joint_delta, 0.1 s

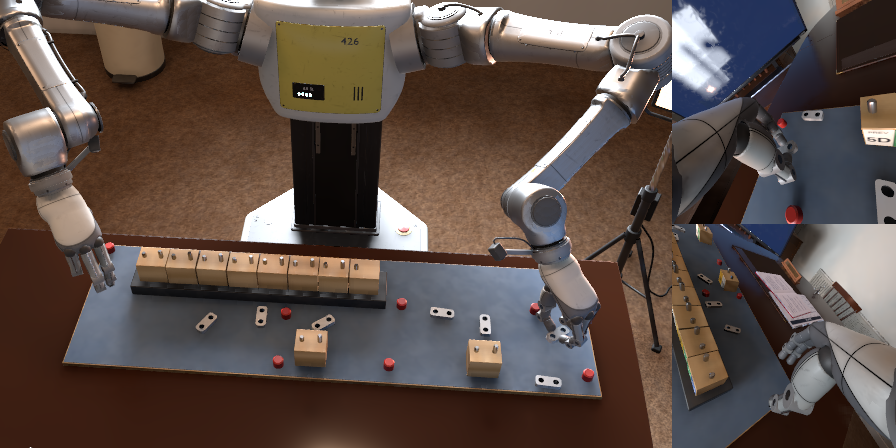R joints 108 87 -108 112 106 -39 5, 639 -350 137, 0 0 -100, 82 57 0, 60, tips 12 13 134, 26 88 136, 7 89 136, -11 43 71. L joints 95 82 -113 118 50 -66 110, 647 429 36, 4 3 -100, -78 -63 -5, 5, tips 17 -35 122, 19 -64 123, 7 -47 74, -11 -43 67. Torso joints 502. Base. Camera 1442 102 1116, -69 -5 -72, -7 100 1

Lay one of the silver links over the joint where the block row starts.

R498500499501498503501501t500500500i500500500m500501500r500500499 L528493503545506481500495t500494498i501505498m500500497r500499497 T502
